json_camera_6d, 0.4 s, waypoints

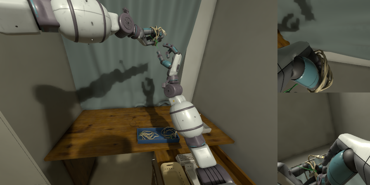R 141 -255 550, -56 -77 31, 62 -64 -46, 13, tips 22 34 153, 23 82 155, 9 54 92. L 132 -363 574, 96 -26 7, 1 -24 -97, 0, tips 16 -59 149, 30 -59 153, 4 -66 155. Base. Head 0 23. Camera 770, 0 -92 -39
{"right": {"position": [0.141, -0.255, 0.550], "rotation": [-0.552, 0.065, -0.832, 0.619, -0.636, -0.460], "gripper": 0.013, "thumb": [0.022, 0.034, 0.153], "index": [0.023, 0.082, 0.155], "middle": [0.009, 0.054, 0.092]}, "left": {"position": [0.132, -0.363, 0.574], "rotation": [-0.270, -0.935, 0.228, 0.010, -0.240, -0.971], "gripper": 0.000, "thumb": [0.016, -0.059, 0.149], "index": [0.030, -0.059, 0.153], "middle": [0.004, -0.066, 0.155]}, "base": [0.000, 0.000, 0.000], "head": [0.002, 0.399]}

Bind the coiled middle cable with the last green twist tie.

{"right": {"position": [0.144, -0.252, 0.550], "rotation": [-0.552, 0.065, -0.832, 0.619, -0.636, -0.460], "gripper": 0.013, "thumb": [0.021, 0.034, 0.153], "index": [0.023, 0.082, 0.155], "middle": [0.009, 0.053, 0.092]}, "left": {"position": [0.125, -0.357, 0.577], "rotation": [-0.261, -0.938, 0.228, 0.012, -0.240, -0.971], "gripper": 0.000, "thumb": [0.024, -0.079, 0.141], "index": [0.029, -0.043, 0.145], "middle": [0.006, -0.054, 0.149]}, "base": [0.000, 0.000, 0.000], "head": [0.002, 0.400]}
